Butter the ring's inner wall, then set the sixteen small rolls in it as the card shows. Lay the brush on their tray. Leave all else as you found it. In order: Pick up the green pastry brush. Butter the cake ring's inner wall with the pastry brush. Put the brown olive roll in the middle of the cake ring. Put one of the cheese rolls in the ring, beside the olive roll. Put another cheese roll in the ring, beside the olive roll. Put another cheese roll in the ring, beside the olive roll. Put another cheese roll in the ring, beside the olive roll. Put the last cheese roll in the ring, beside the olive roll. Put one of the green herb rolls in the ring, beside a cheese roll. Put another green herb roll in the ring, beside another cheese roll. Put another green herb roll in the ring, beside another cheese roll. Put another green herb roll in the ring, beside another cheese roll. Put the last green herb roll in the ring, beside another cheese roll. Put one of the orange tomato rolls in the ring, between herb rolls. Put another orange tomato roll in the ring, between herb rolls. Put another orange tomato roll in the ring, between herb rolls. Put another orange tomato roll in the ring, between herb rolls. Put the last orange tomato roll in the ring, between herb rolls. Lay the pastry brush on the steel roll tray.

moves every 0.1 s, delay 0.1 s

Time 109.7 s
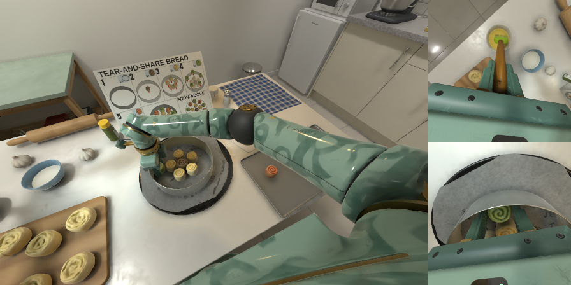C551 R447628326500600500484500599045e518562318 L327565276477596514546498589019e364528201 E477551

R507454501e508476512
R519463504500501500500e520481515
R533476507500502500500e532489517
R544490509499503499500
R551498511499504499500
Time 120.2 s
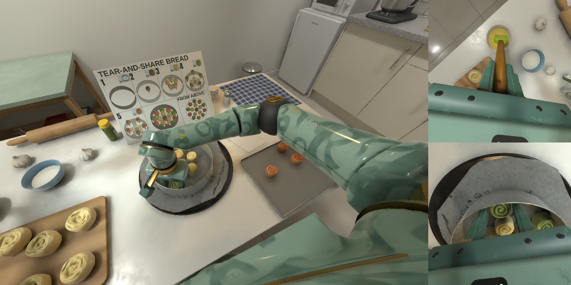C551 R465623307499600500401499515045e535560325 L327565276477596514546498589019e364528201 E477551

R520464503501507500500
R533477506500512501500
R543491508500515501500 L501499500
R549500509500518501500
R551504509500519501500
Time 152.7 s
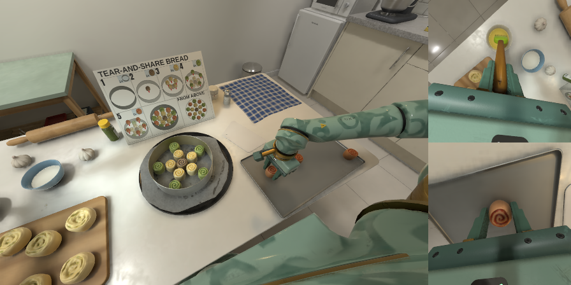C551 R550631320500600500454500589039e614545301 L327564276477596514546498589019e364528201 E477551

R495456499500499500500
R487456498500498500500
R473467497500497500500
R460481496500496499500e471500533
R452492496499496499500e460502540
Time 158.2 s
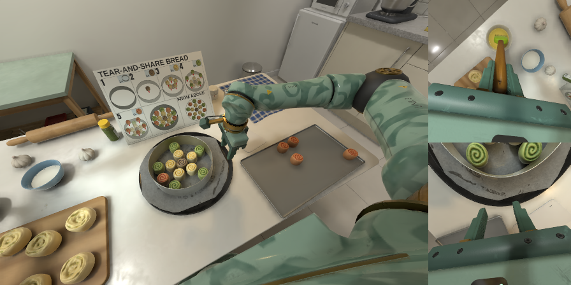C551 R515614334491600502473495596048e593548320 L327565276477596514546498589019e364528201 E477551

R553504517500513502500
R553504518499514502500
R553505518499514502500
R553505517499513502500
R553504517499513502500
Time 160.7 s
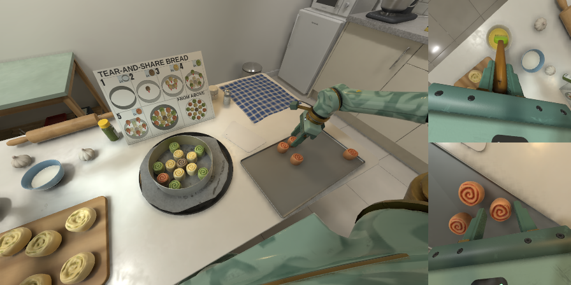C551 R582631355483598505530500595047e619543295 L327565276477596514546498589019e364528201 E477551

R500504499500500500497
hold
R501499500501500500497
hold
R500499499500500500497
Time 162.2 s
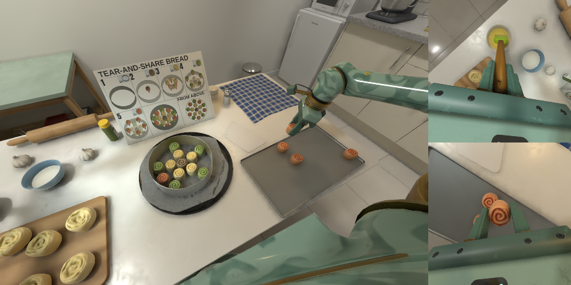C551 R568611354484598506532500595037e619541296 L327565276477596514546498589019e364528201 E477551

R447500492500502500496
R447500492500502501509
R448501492500502501497
R448500493500501500509
R447500492500501500500
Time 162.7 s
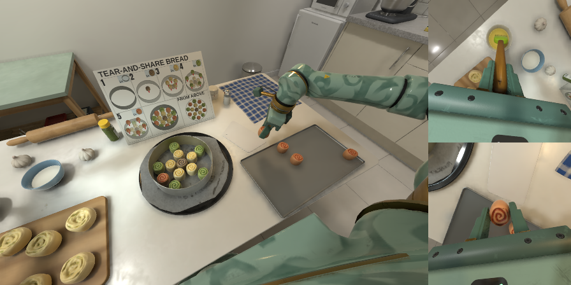C551 R539611350484598506535500594035e606546310 L327565276477596514546498589019e364528201 E477551

R447500492500502500500
R448500493
R448500493500502501500e460505523
R448501492
R448500492501502500500
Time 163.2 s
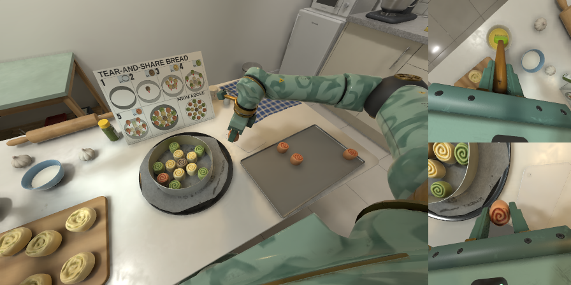C551 R510612347484598506539500592035e585550323 L327565276477596514546498589019e364528201 E477551

R448500492
R448500492500502501500
R448501493500502501500
R448500493
R448500492501501501500
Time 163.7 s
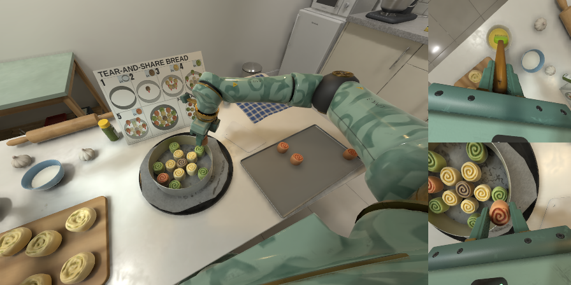C551 R481612343484599507542500591035e558553330 L327565276477596514546498589019e364528201 E477551

R448500492500502501500
R450500493500502500500
R453500494
R462500495501501501500
R473500496
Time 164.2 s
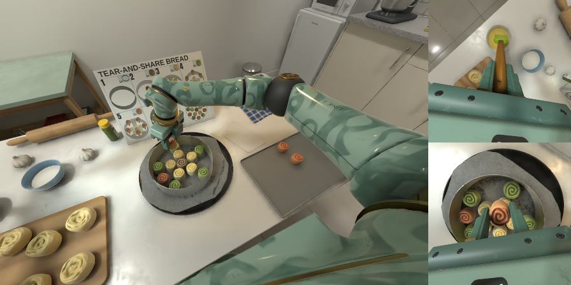C551 R454613340485599507544500590035e532553327 L327565276477596514546498589019e364528201 E477551

R487499498
R497499500
hold
R501500500500501500500
hold
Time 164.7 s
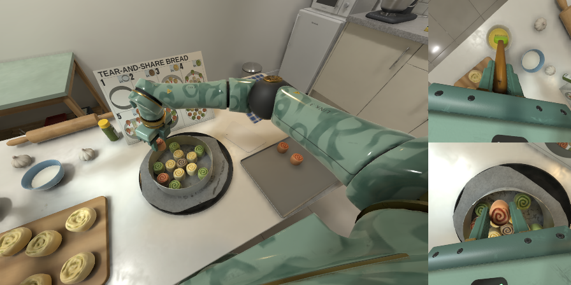C551 R449613339484598508545500590035e529553326 L327565276477596514546498589019e364528201 E477551

hold
hold
hold
R501499500
hold
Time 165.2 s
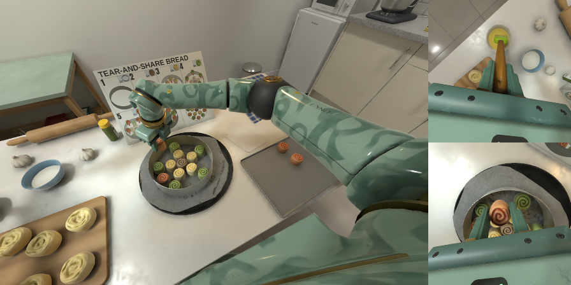C551 R449613339484598508545500589035e529553326 L327565276477596514546498589019e364528201 E477551

hold
hold
R500508500
R500517500500501500500
R500524500
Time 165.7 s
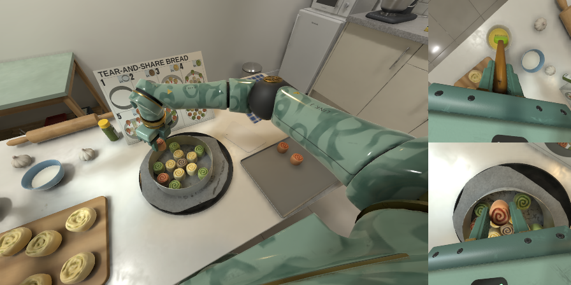C551 R449616340484598508545500589035e528555325 L327565276477596514546498589019e364528201 E477551

R500525500
R497525500
R495523501
R497520501
R501515499
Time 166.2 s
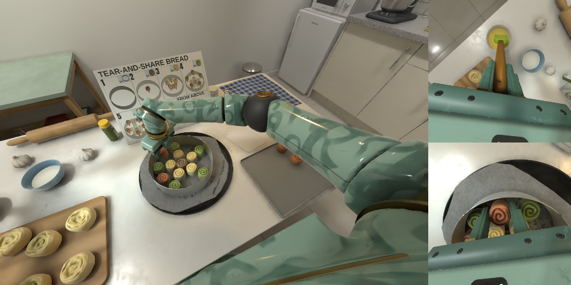C551 R447629340485598508546500589035e525562322 L327565276477596514546498589019e364528201 E477551

R502510499
R501507500500500500510
hold
hold
hold
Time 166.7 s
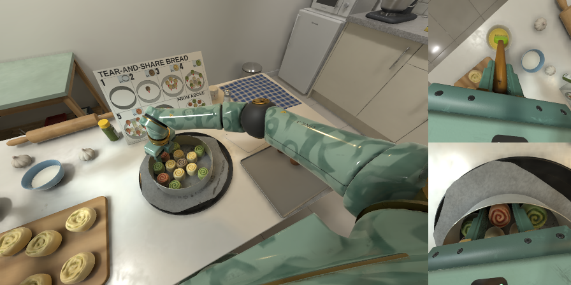C551 R448634340485598508546500589045e525564321 L327565276477596514546498589019e364528201 E477551

R501496499
R501481499
R501464500
R502454500
R506454499499501500500e509478510
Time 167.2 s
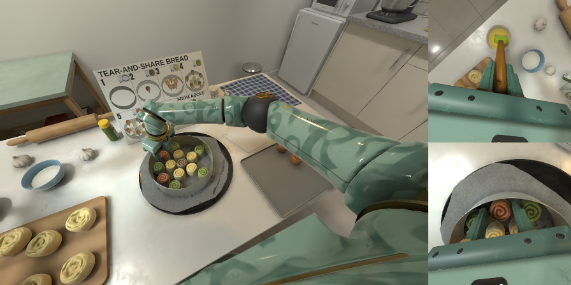C551 R448623340484598509546500589045e527557324 L327565276477596514546498589019e364528201 E477551

R519464499499504499500
R533477498498506499500
R545490498498508499500
R552499498497509499500
R555504498497510498500
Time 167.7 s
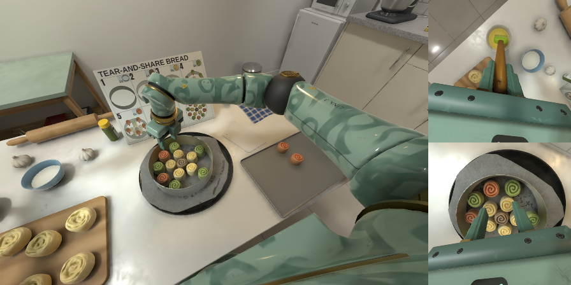C551 R463609339486599508555501584045e546552330 L327565276477596514546498589019e364528201 E477551

R555506498497511498503
R555506497497511498500
R556505497497510498500
R556505498497510498500
R556505498497510498500
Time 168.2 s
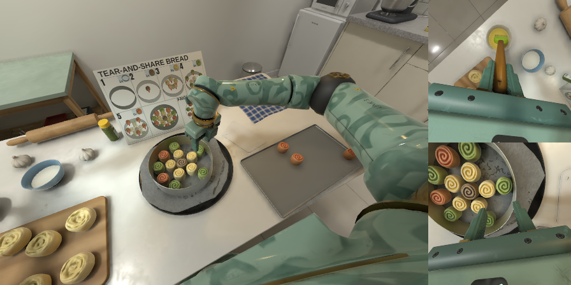C551 R493612338489599506570504572048e573553327 L327565276477596514546498589019e364528201 E477551

R556505498498511498500
R555505497498511498500
R555505497498510498500
R556505498498510498503
R555505498498511498500
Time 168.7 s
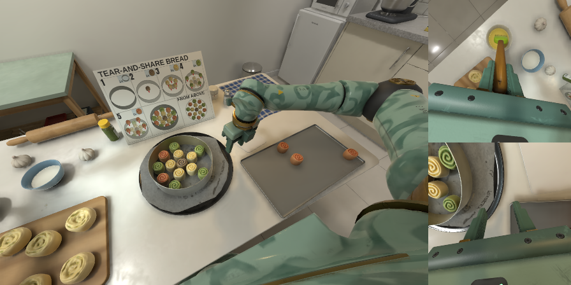C551 R523614336492600504582504557049e599550315 L327565276477596514546498589019e364528201 E477551

R555505497498511498500
R555505498498510498500
R555505497498510498500
R554505498498510497500
R554504498499510497500
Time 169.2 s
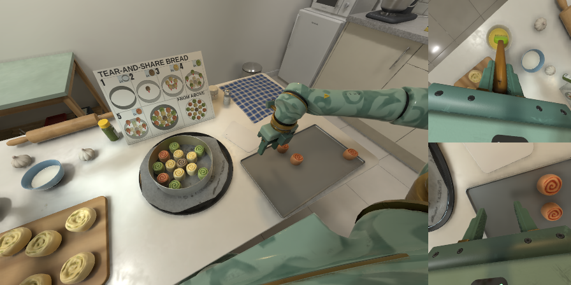C551 R549617335496600502591503541051e614545301 L327564276477596514546498589019e364528201 E477551

R553504498499510498500
R549504498499509498500
R540503498499508499500
R529502499499506499500
R515500499
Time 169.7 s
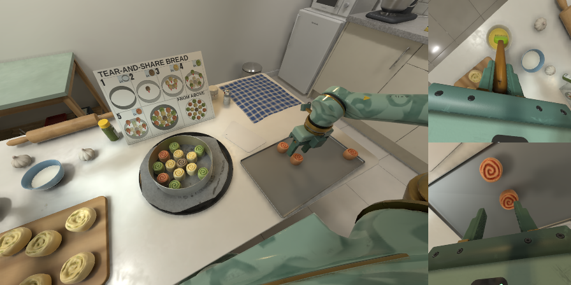C551 R577619333499600500597501523051e625536285 L327564276477596514546498589019e364528201 E477551

hold
R500500500
hold
R500503500
R499516500
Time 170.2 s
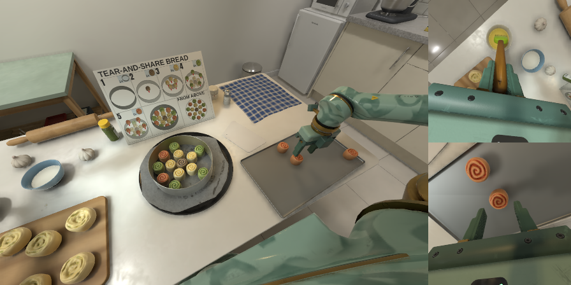C551 R580619333500600500598500522051e625536285 L327564276477596514546498589019e364528201 E477551

R497529501500501500497
R498530501
R499524500501500500497
R500512500
hold
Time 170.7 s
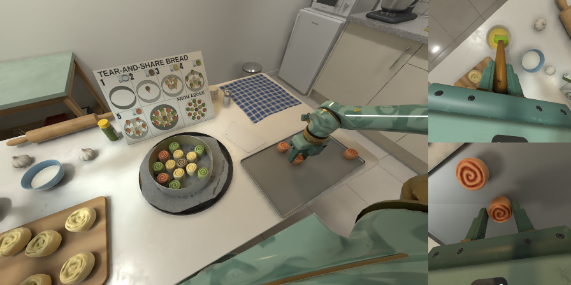C551 R579632334500600500598500521045e623540289 L327564276477596514546498589019e364528201 E477551

R500500500
R500500500500500500497
hold
R500499500500500500497
hold
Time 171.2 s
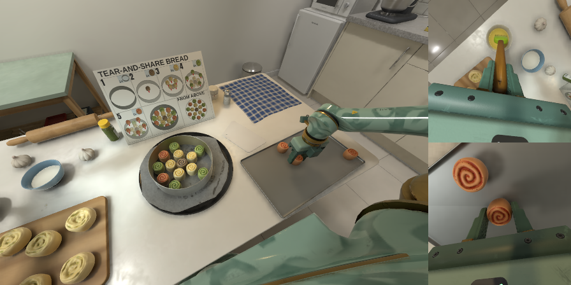C551 R579633334500600500598500521041e622540289 L327564276477596514546498589019e364528201 E477551

R500496499
R500481499
R499463500500500500497
R493454498500499500496
R485455495
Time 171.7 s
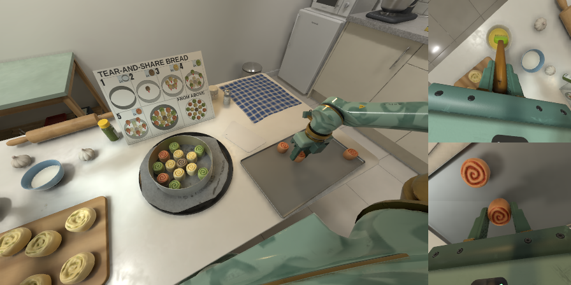C551 R578622334500600501598500521038e624536286 L327564276477596514546498589019e364528201 E477551

R471469492500498500500
R458484490500497499500
R449494488499496499500
R447499487499496500500
R447501487500496501500e474517535
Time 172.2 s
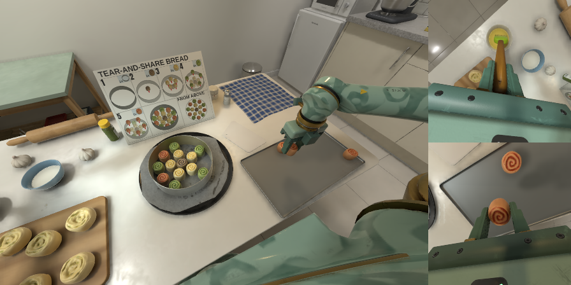C551 R558611329501600500596499527036e618542296 L327565276477596514546498589019e364528201 E477551

R447501487500496501500
R447501487500496500500
R447502487500496500500
R448501487500496500500
R448501487500496501500
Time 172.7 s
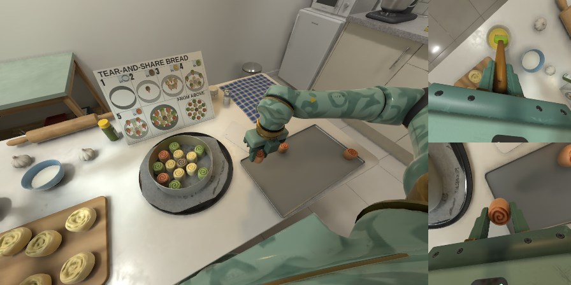C551 R529612323501600501594499534036e597552316 L327565276477596514546498589019e364528201 E477551

R447501487500496501500
R447501487500496500500
R447501487500496500500
R448501487500496501500
R449501487500496501500
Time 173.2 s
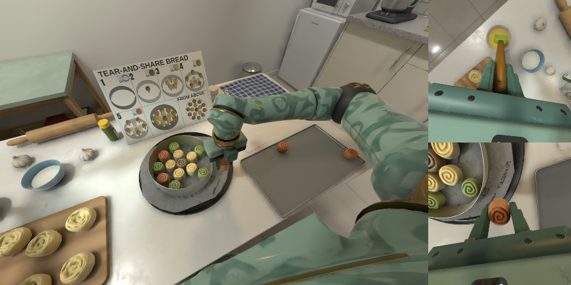C551 R500613316501600500591499540036e568558327 L327565276477596514546498589019e364528201 E477551

R451501488500496501500
R459500490500497501500
R469500492500498501500
R484500496500498501500
hold
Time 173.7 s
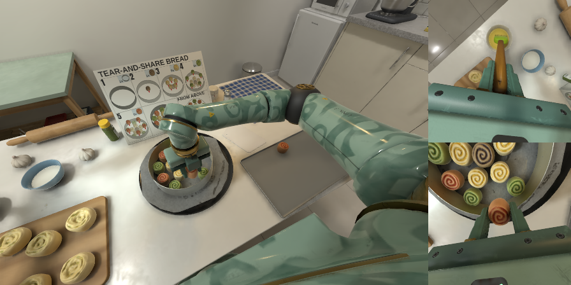C551 R478613311501600500589499546036e548560328 L327565276477596514546498589019e364528201 E477551

hold
hold
R499508499
R498516498500499500500
R500522497
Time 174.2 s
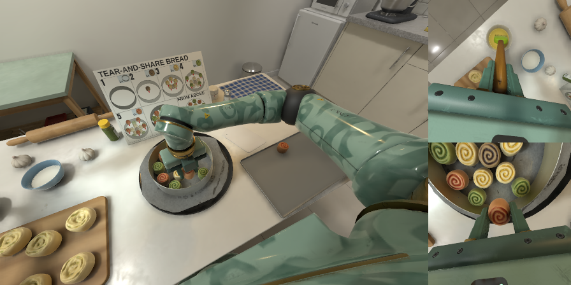C551 R477616311500600500589500546036e547562327 L327565276477596514546498589019e364528201 E477551

R501525497
R502526497e502510496
R501523498e501505498
R500519500e500505498
R500515501
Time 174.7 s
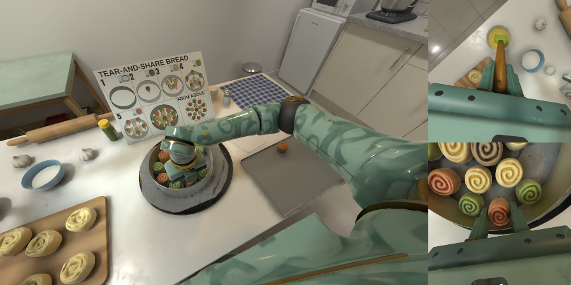C551 R478629310500600500588500547036e547567325 L327565276477596514546498589019e364528201 E477551

R500510501
R500507500500500501509
hold
R501497500
R501480499
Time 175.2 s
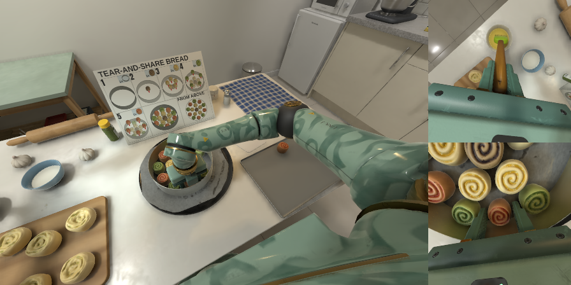C551 R477633310500600500588500547045e548568324 L327565276477596514546498589019e364528201 E477551

R501462499
R503453500
R508453501500501499500
R521465504500504499500
R536479506500507499500
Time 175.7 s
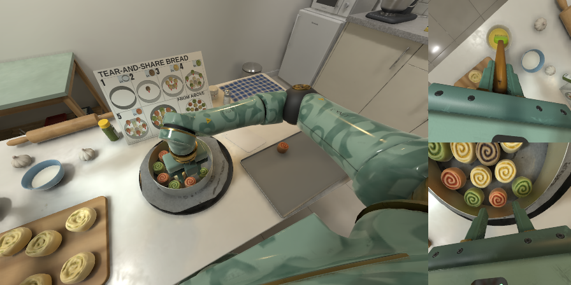C551 R480613311499600501589500546045e552556329 L327565276477596514546498589019e364528201 E477551

R548491508499509500500
R554500510499510500500
R556504510500511499500
R556504510500511499503
R556504510500511500500
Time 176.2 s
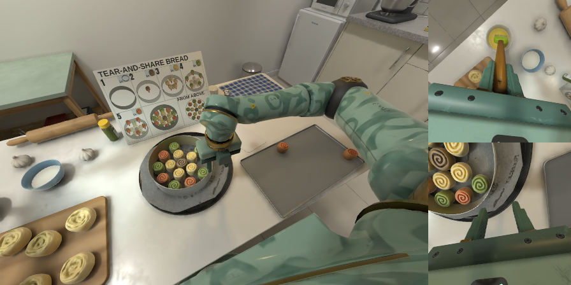C551 R506611315500600500596500529045e581554324 L327565276477596514546498589019e364528201 E477551

R557504510500511500500
R556504510500510499500
R556504510500510499500
R555504510500511499500
R555503510500511500500
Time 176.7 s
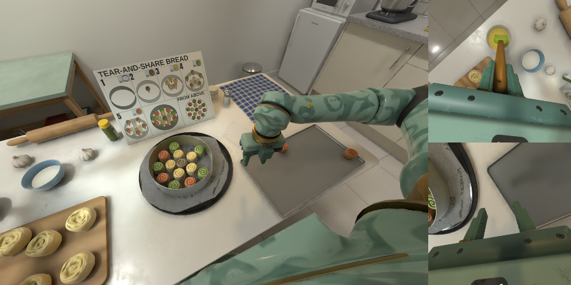C551 R537613320499600500600501510048e610547306 L327565276477596514546498589019e364528201 E477551

R555503510500511500500
R556504510500511499500
R555504511500510499500
R555503511500510500503
R555503510500511500500
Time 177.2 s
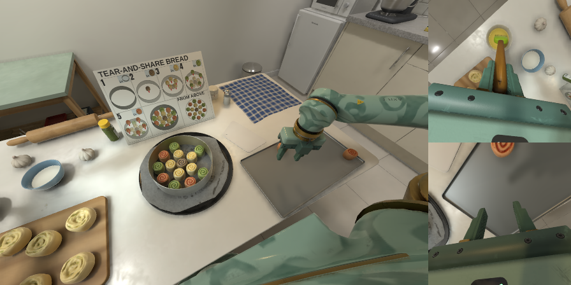C551 R567615326500600500599500490048e625536285 L327565276477596514546498589019e364528201 E477551

R555504510500511500500
R555504510500510500500e507490478
R555503510500510499500e506493480
R555503510500511499500
R555504510500511500500
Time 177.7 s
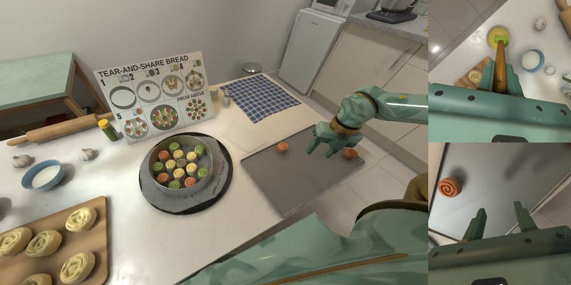C551 R597617331500600500595500470051e628530273 L327564276477596514546498589019e364528201 E477551

R555504510500511500500
R555503510500510499500
R552503510501510499500
R547503509501509500500
R538503507500507500500
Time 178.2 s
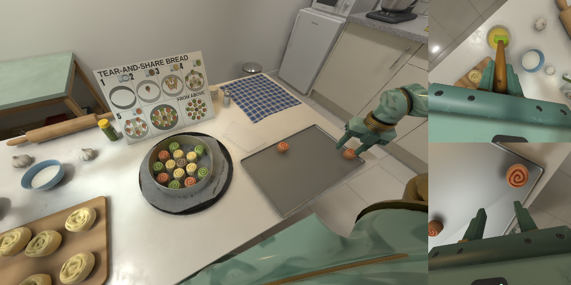C551 R627619336499600500587501451051e628529273 L327564276477596514546498589019e364528201 E477551

R528502505500505499500e500508503
R515501503500503499500e500505501
hold
hold
hold
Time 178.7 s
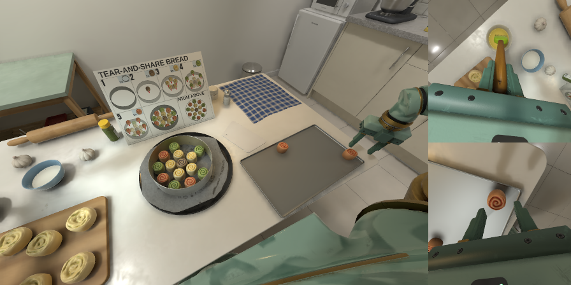C551 R637620338500600500584500446051e628532274 L327565276477596514546498589019e364528201 E477551

hold
hold
R497514501
R494528503500500500497
R496531503
